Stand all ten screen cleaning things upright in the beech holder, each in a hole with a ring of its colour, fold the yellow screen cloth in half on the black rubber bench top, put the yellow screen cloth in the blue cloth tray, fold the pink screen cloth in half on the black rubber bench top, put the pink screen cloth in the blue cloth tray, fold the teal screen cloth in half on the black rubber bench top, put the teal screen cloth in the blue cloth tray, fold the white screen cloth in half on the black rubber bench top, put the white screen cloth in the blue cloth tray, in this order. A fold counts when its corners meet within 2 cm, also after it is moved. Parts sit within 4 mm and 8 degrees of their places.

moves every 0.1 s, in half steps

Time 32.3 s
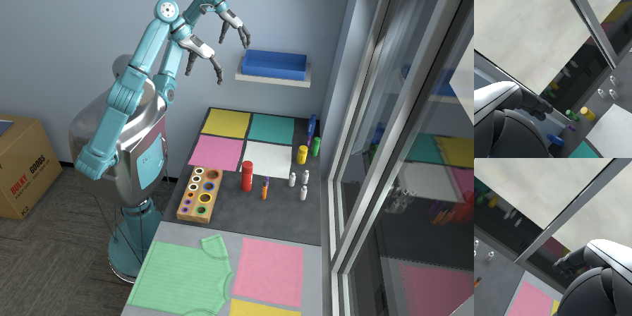C543 R469637494500600500594500466096t515488623i521606624m504606625e410641468 L493654597500600500406500534096t515512623i521394624m504394625e430659630

hold
hold
R506502501503500501500
R511508502507498500500
R519512504514498500500
R527516505522498501500
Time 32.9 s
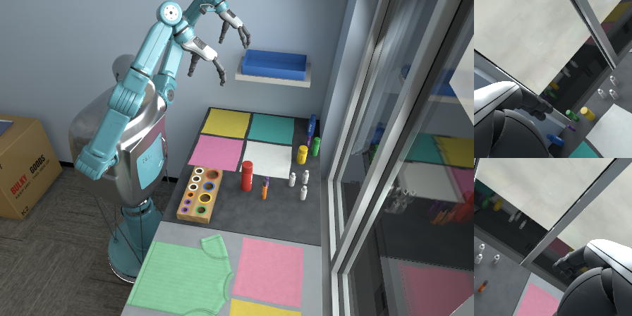C543 R471638495500600505594502467096t515488623i521606624m504606625e412642466 L493654597500600500406500534096t515512623i521394624m504394625e430659630

R533520507527498502500
R538524511532498501500
R541526512540498503500
R544526513548498505500
R544526513554500506500
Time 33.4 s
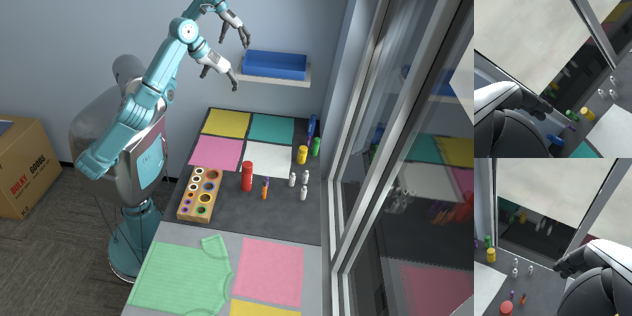C543 R482645500495591541594518472096t515488623i521606624m504606625e419647456 L493654597500600500406500534096t515512623i521394624m504394625e430659630

R544526513559504510500
R542522511566506515500
R541516505574508520500
R537510495579512524500
R535506485583514530500
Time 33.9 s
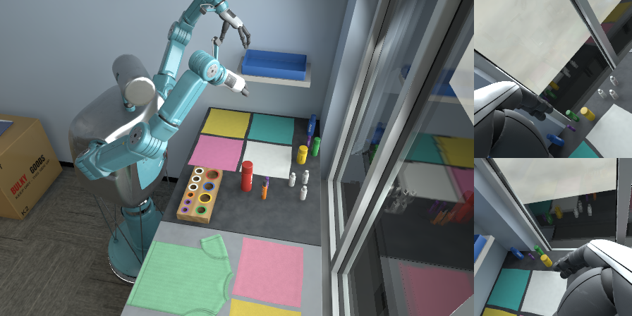C543 R491647503488553584588545484096t515488623i521606624m504606625e430662440 L493654597500600500406500534096t515512623i521394624m504394625e430659630

R534502471586516535500
R533498455591516542500
R530496436594518547500
R529498415595518553500
R529504396596516558500
